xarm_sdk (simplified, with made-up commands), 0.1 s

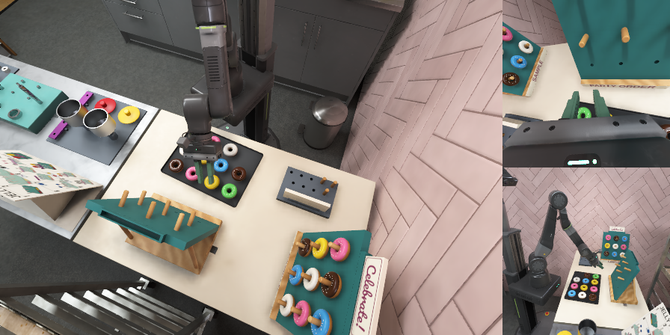R 462 259 168, 54 45 -71, 44 -87 -22, 26. Base. Camera 597 552 888, -32 -26 -91, -60 80 -1
arm.set_servo_cartesian([461.7, 259.3, 168.3, -162.9, -42.0, 15.1])
arm.set_gripper_position(199)
base.move(0.0, 0.0, 0.0)

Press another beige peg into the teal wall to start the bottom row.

arm.set_servo_cartesian([424.6, 303.9, 161.8, -161.9, -32.7, 16.5])
base.move(-0.1, 0.0, 0.0)
